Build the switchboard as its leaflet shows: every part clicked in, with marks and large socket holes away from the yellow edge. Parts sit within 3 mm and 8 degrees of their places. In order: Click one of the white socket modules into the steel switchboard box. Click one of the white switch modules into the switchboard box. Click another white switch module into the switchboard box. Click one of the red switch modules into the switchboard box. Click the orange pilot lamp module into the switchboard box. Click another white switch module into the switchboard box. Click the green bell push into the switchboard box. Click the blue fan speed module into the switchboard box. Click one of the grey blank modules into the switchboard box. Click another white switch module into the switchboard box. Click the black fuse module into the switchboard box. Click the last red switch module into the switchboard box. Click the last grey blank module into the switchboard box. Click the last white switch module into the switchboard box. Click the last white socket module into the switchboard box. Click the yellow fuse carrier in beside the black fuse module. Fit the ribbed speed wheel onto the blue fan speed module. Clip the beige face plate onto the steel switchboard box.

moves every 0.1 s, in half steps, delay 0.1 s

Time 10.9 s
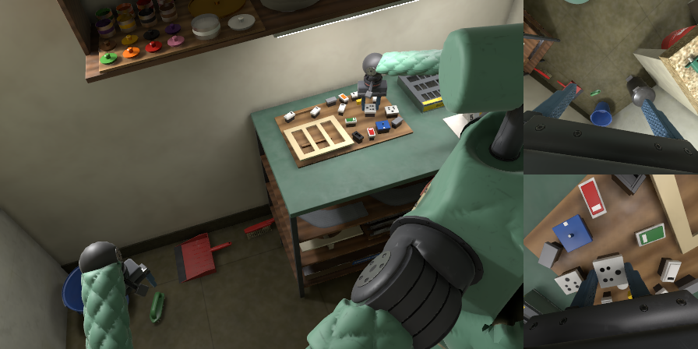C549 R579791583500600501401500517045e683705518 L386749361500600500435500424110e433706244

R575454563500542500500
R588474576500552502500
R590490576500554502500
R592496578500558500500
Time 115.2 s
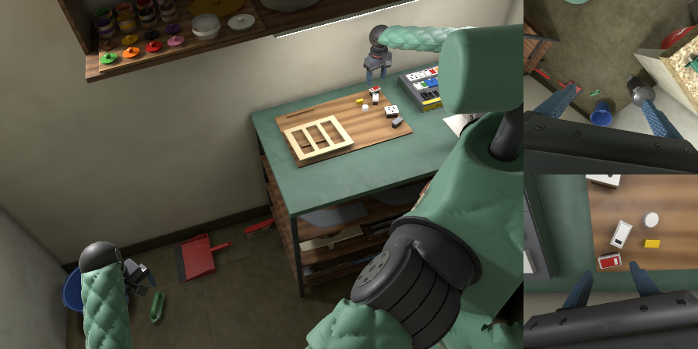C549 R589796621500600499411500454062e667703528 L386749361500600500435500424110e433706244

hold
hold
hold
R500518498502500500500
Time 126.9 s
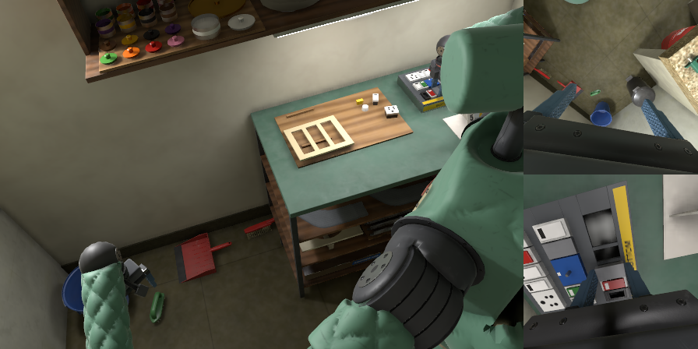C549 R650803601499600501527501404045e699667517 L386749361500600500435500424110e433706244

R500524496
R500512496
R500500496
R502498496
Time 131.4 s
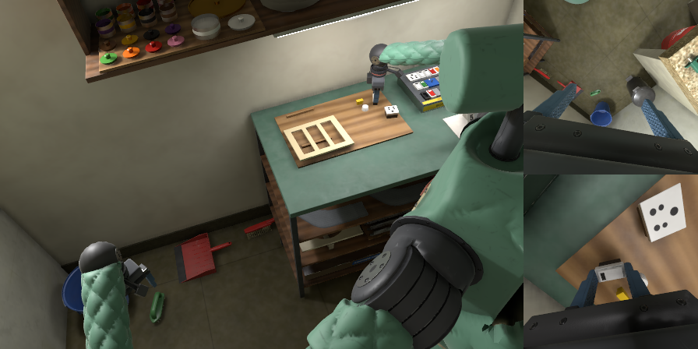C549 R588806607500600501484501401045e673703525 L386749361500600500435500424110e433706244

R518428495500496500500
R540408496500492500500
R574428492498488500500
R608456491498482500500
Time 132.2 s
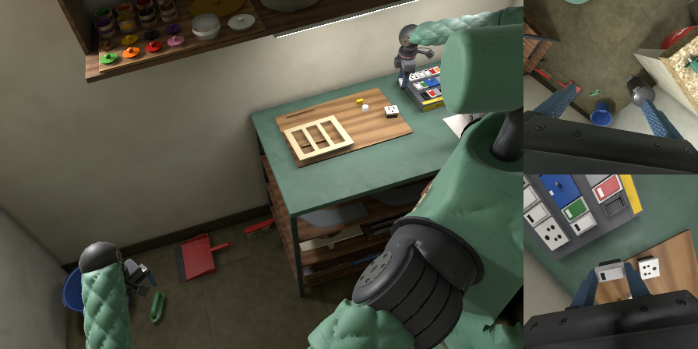C549 R621788605500600501505501400045e695671519 L386749361500600500435500424110e433706244

R622498490500478500500
R624498490500480500500
R606504491500484500500
R586512494500488498500
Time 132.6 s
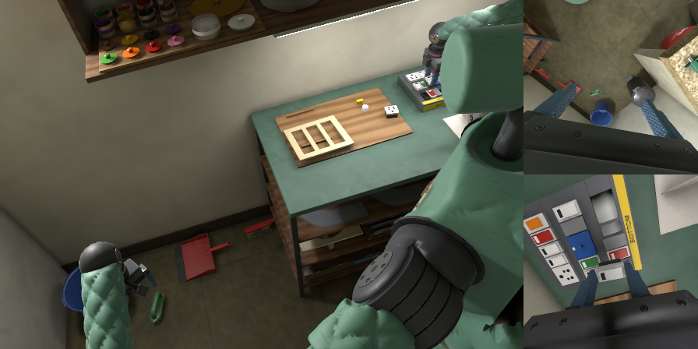C549 R650789604499600500523501403045e700657515 L386749361500600500435500424110e433706244

R550520496500492498500
R518520497
R504510496
R500500496
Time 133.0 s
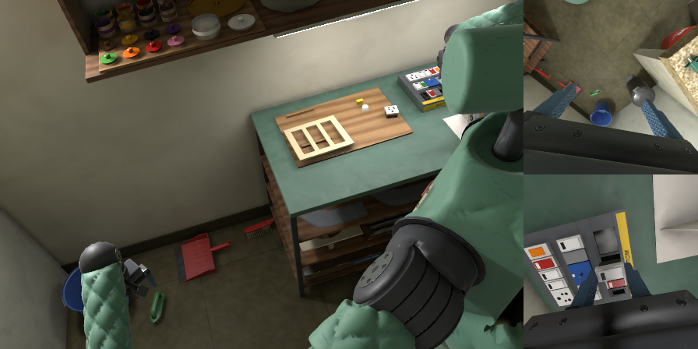C549 R657793603500600500526500403045e700657515 L386749361500600500435500424110e433706244

hold
hold
hold
hold
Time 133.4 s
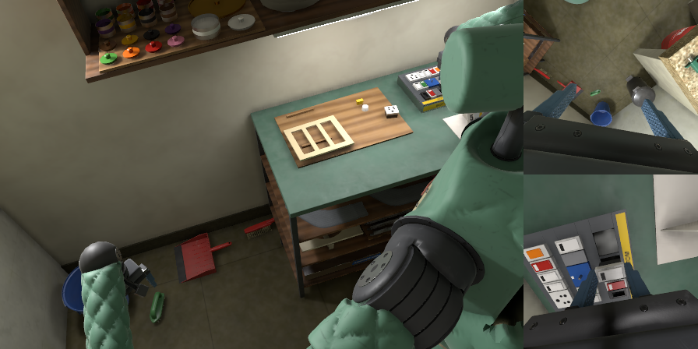C549 R657793603500600500526500403045e700657515 L386749361500600500435500424110e433706244

R500504498
R500514498500500502500
R500520496
R500520496
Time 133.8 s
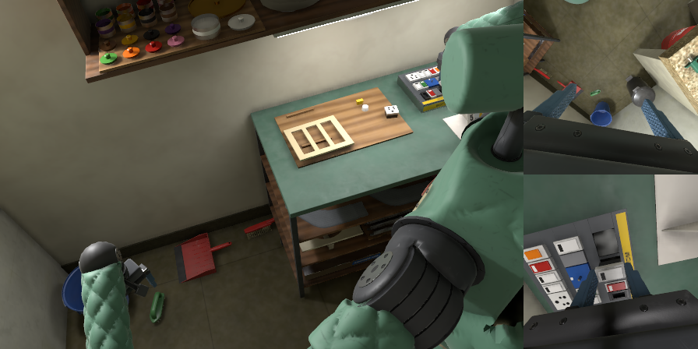C549 R657796603499600500526500403045e700660516 L386749361500600500435500424110e433706244

R500522496
R500524498
R500526498
R500530496
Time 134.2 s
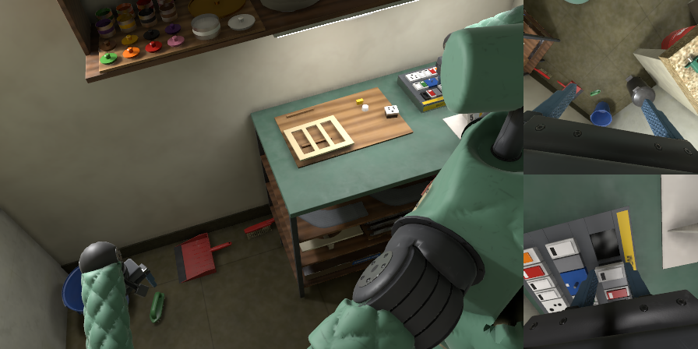C549 R657801603499600500526500403045e699665516 L386749361500600500435500424110e433706244

R500528496
R500524496
R500510498
R500498496
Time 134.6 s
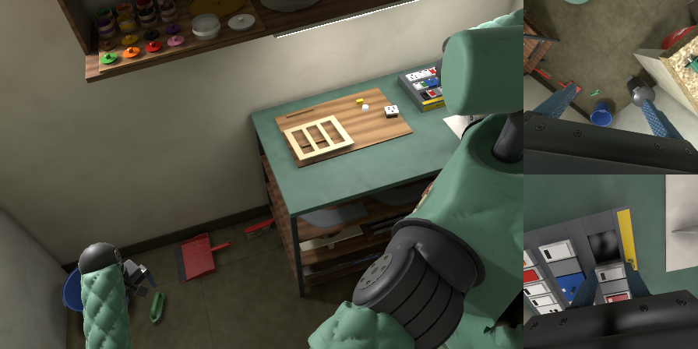C549 R657803603499600500526501403045e699667516 L386750361500600500435500424110e433706244

R500496496
hold
hold
hold
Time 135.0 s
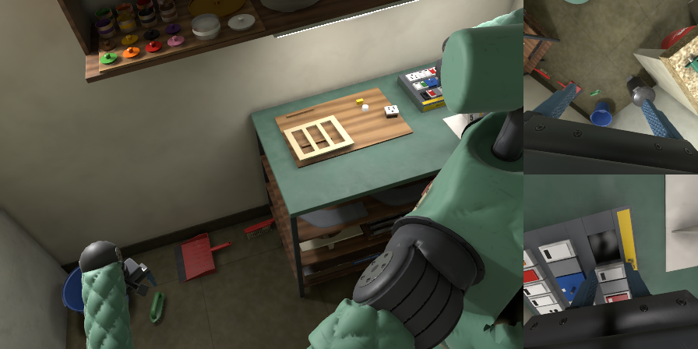C549 R657803603499600500526500403045e699665516 L386749361500600500435500424110e433706244

R500496498500500500510
hold
hold
hold
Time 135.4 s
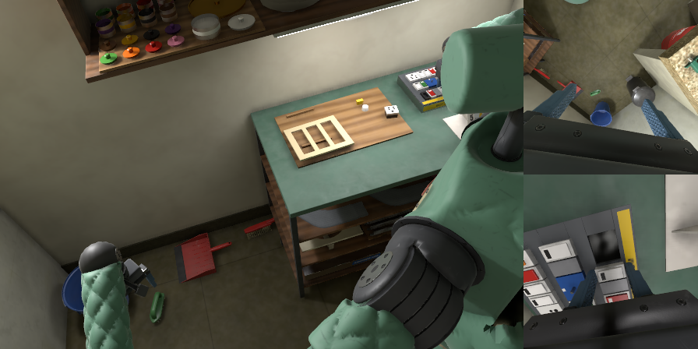C549 R656803603499600500526500403055e699666516 L386749361500600500435500424110e433706244

R500492496500500500507
R502476496
R496460494
R467446486502502500500
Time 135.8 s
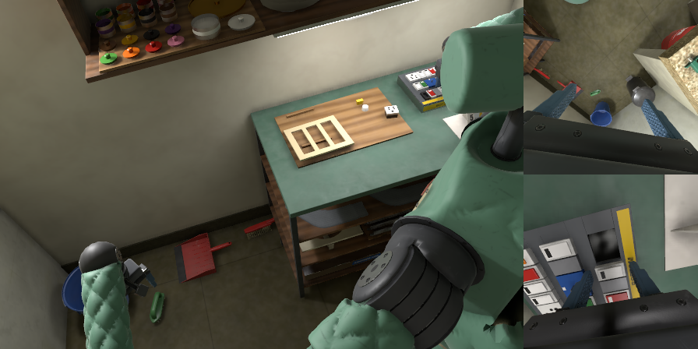C549 R657800603500600500526500403062e700662516 L386749361500600500435500424110e433706244

R433446473500506500500
R404458466500510500500
R388480461500512500500
R386494459500512502500
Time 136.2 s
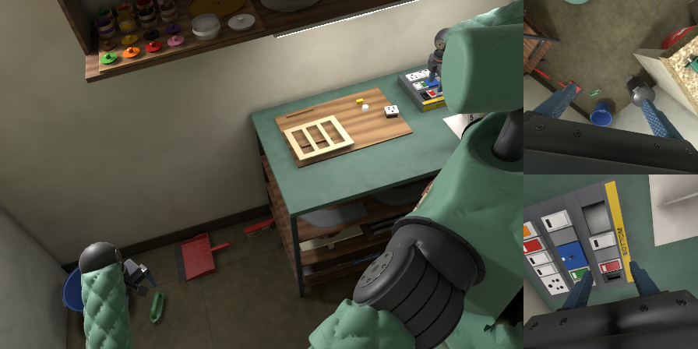C549 R637791597500600501519501402062e700660516 L386749361500600500435500424110e433706244

R382498458500514502500
R384496459500514500500
R386498459500512500500
R400504463500510500500e469570515
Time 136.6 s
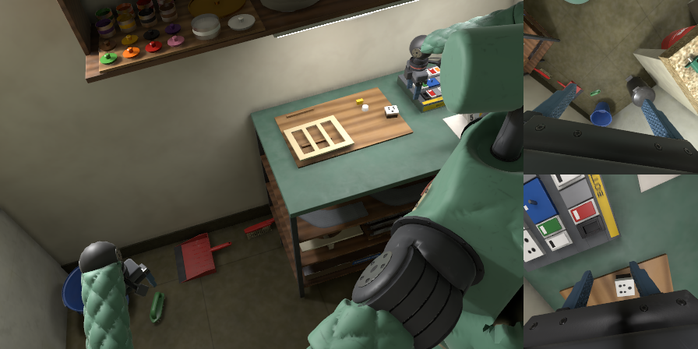C549 R614791589500600501510501401062e696671518 L386749361500600500435500424110e433706244

R422510470500508500500e467562516
R453516482
R484520491
R500510496
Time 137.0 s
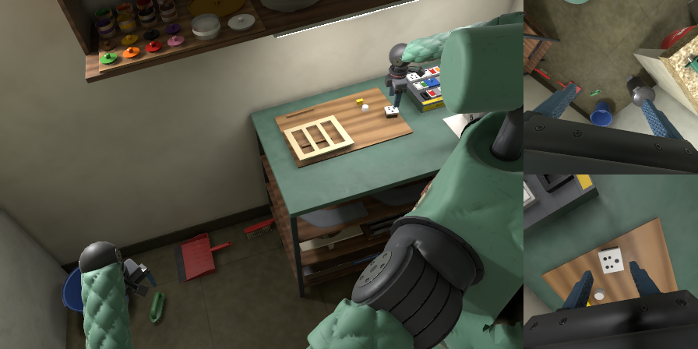C549 R600795584500600501506501400062e692680520 L386750361500600500435500424110e433706244

hold
R502498498
hold
R500500498
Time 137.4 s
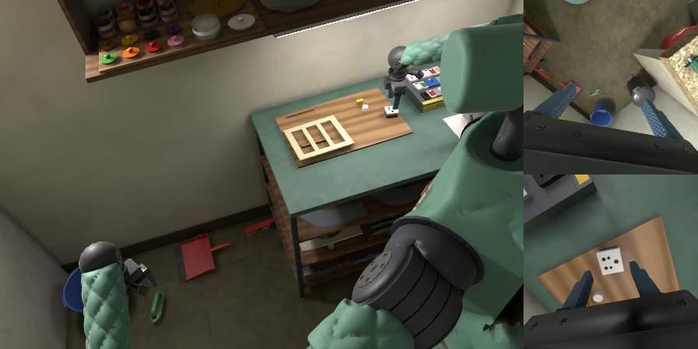C549 R600796584500600501506501400062e692680520 L386749361500600500435500424110e433706244

R500516498500502500500
R500534498
R500540498
R502536498
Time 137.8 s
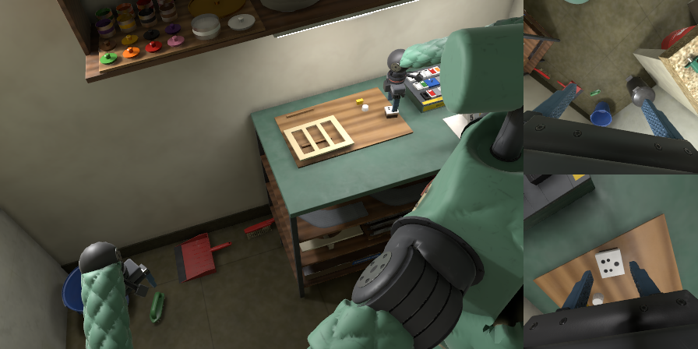C549 R600803584500600500505500400062e690684520 L386749361500600500435500424110e433706244

R500522496
R500508498500500502460
R500498498500500502460
R500496498500500500460
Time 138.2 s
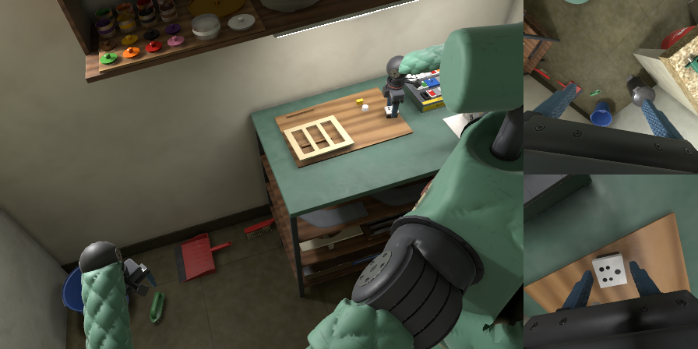C549 R600807584499600500505500400060e689687520 L386749361500600500435500424110e433706244

R500496498500500500460
R500492498500500500490
R502478498500500500490
R504458498500504500490
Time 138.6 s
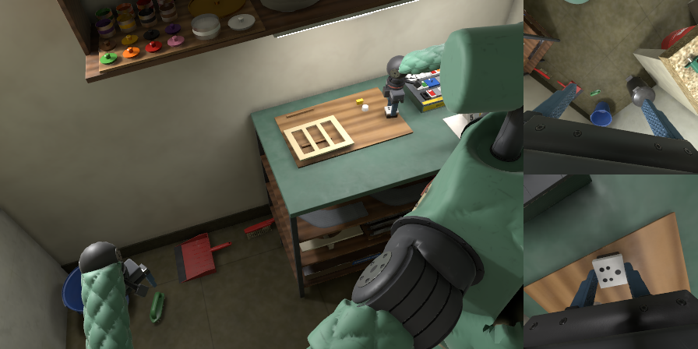C549 R600806584499600500505500400045e690686520 L386749361500600500435500424110e433706244

R514430501500518500500
R528414505500538500500
R551430512500564500500
R569458519500582500500
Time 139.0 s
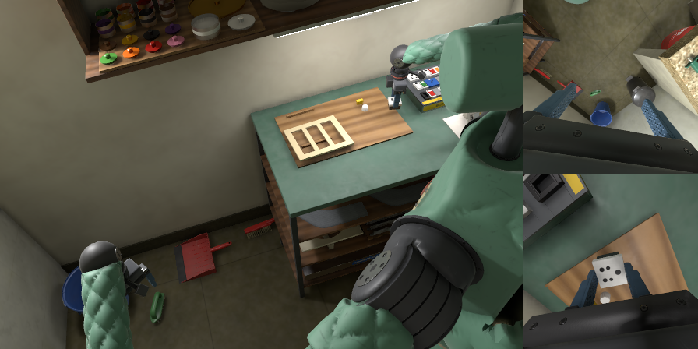C549 R605791586499600500483500401045e695673519 L386749361500600500435500424110e433706244

R575478522498590500500
R573490521498590500500
R573494523500594500500
R569496519500592500500
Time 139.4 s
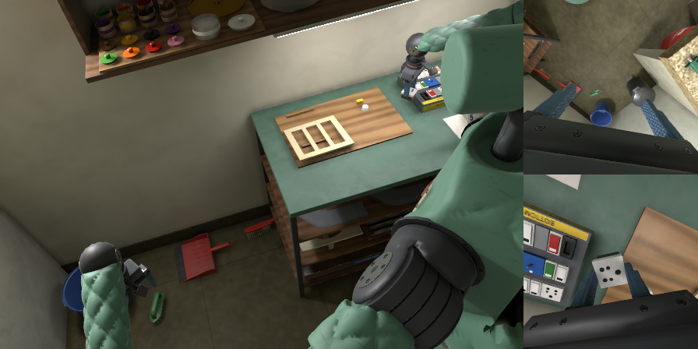C549 R623788592499600500418499442045e699663517 L386749361500600500435500424110e433706244

R567496517500592500500
R567496519500592500500
R567496519500590500500
R567496517500592500500
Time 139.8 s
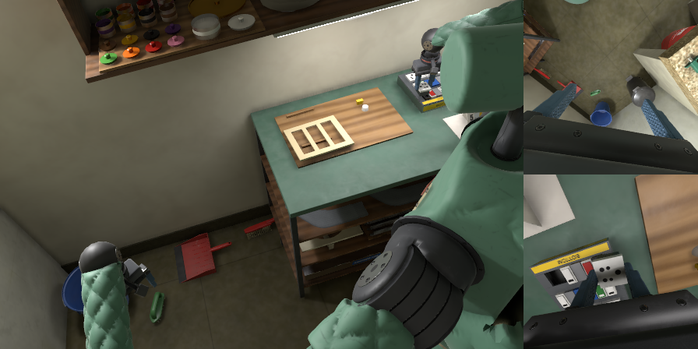C549 R636788596499600500400499500045e700657515 L386749361500600500435500424110e433706244

R569496519500594500500
R571496521500592500500
R573500521500590500500
R575502520500588500500
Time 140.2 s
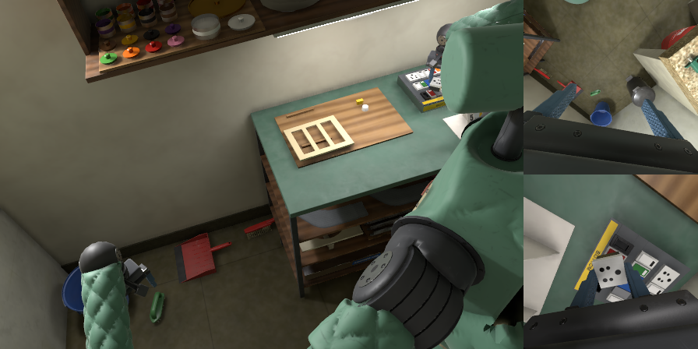C549 R653788601499600500431499572045e701653515 L386749361500600500435500424110e433706244

R569504519500578500500
R561510517500564500500
R536518508500538500500
R514518501500516498500
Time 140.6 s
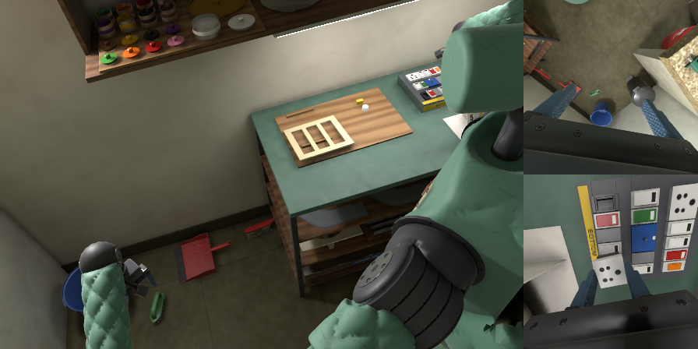C549 R665791605499600500470500595045e701655515 L386749361500600500435500424110e433706244

R502510498
R500500496502502500500
hold
hold
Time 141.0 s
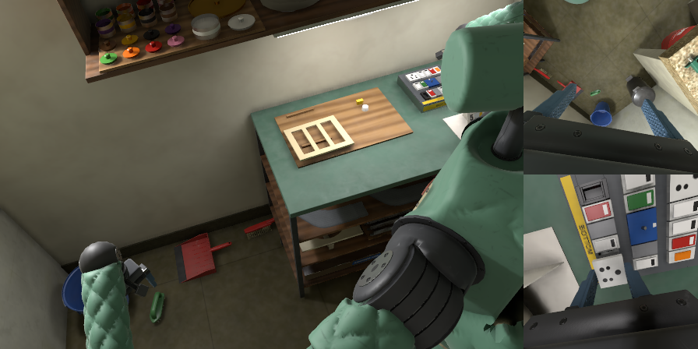C549 R666794605500600500474499597045e701656515 L386749361500600500435500424110e433706244

R500504500500498500500
R500514500
R500518500
R500518498
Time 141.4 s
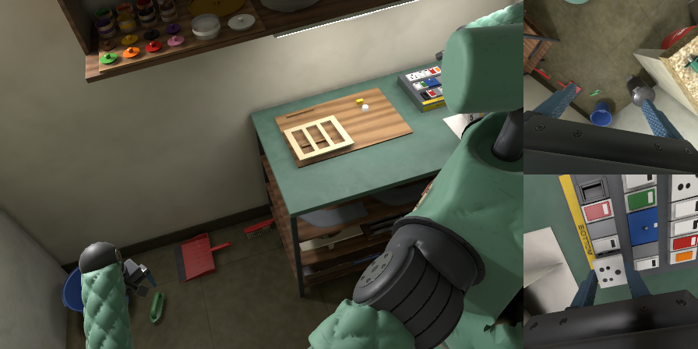C549 R666797606500600500474500596045e700659515 L386749361500600500435500424110e433706244

R500520496
R500522496
R500524498
R500526498
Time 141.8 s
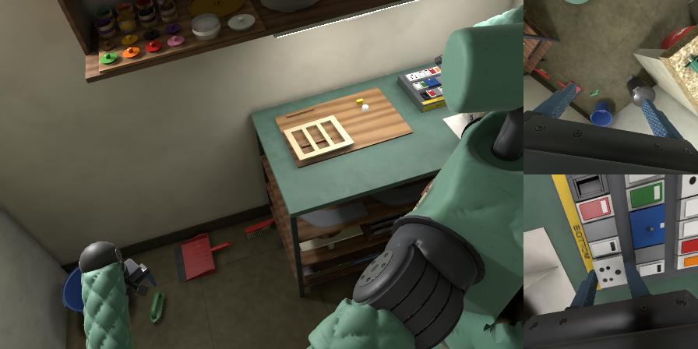C549 R666802606500600500474500596045e699664516 L386749361500600500435500424110e433706244

R500522496
R500520498
R500510498
R500498498
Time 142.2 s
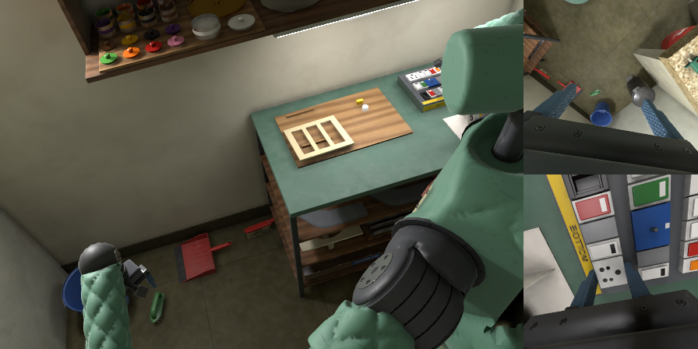C549 R666803606500600500474500596045e699666516 L386750360500600500435500424110e433706244

R500494498
hold
hold
hold
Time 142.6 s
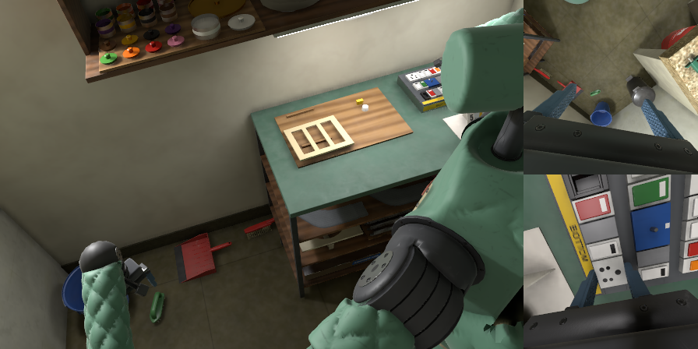C549 R666803606500600500474500596045e699664516 L386749361500600500435500424110e433706244

R500494496500500502510
hold
hold
hold
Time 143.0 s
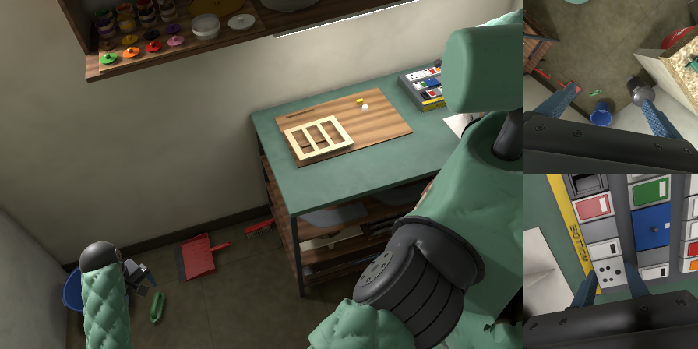C549 R666803606500600500474500596054e699664516 L386749361500600500435500424110e433706244

R500492498
R500480498
R494464498500498500500
R468450498500488500500
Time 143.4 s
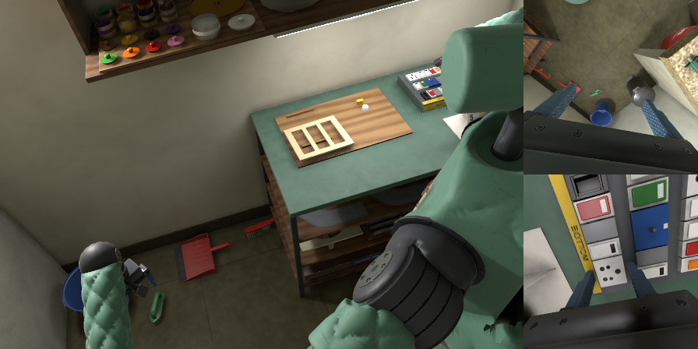C549 R665799606500600500473500596055e700661516 L386749361500600500435500424110e433706244

R438444497500476500491
R408456498500464500500
R390478499500454500500
R384494499500446500500
